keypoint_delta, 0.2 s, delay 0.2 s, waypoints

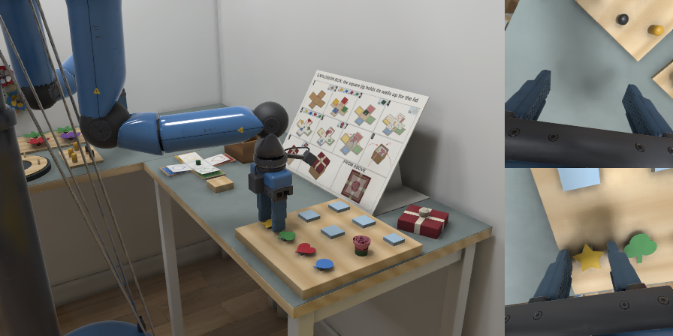R 27 493 924, 0 100 0, 48 0 -88, 47. L -471 405 1520, 0 100 0, -86 0 51, 94. Base. Camera 533, -1 37 93, 100 3 0

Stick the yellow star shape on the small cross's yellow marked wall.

R500500501502499491497499504 L500500500 B500500500
